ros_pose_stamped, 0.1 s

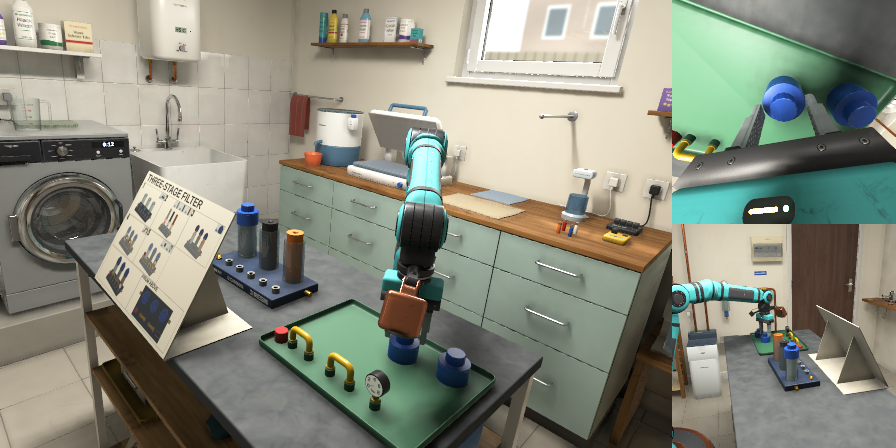R 275 688 916, 0 0 -100, -93 37 0, 57. Base. Camera 528 1410 1378, -13 -94 -31, -99 11 7
pose: {position: {x: 0.2753, y: 0.6878, z: 0.9161}, orientation: {x: -0.561, y: 0.828, z: -0.001, w: 0.000}}
gripper: {position: 0.0573}
base: {forward: 0.0000, left: 0.0000, turn_left: 0.000}

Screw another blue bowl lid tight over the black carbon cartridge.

pose: {position: {x: 0.2752, y: 0.6886, z: 0.9157}, orientation: {x: -0.561, y: 0.828, z: -0.001, w: -0.001}}
gripper: {position: 0.0172}
base: {forward: 0.0001, left: 0.0000, turn_left: 0.000}
